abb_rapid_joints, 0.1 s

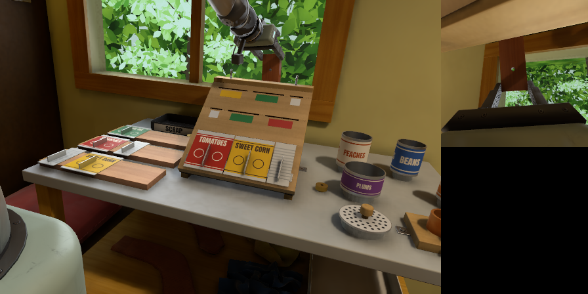R joints -7 53 -20 68 110 -7 84, 873 -115 283, 82 -33 -47, 31 94 -11, 55. Torso joints 576. Base. Camera -46 -257 326, 90 27 -34, 31 -95 6
MoveAbsJ [-7.0,52.9,-19.8,68.2,110.2,-7.0,84.0], vmax, fine, tool0;
g_MoveTo 55.0;
Set_torso [575.8];
Set_base [0.0,0.0,0.0];

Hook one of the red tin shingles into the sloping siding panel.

MoveAbsJ [-16.8,55.8,-37.7,71.4,114.6,7.6,88.4], vmax, fine, tool0;
g_MoveTo 45.0;
Set_base [-0.1,0.0,0.0];
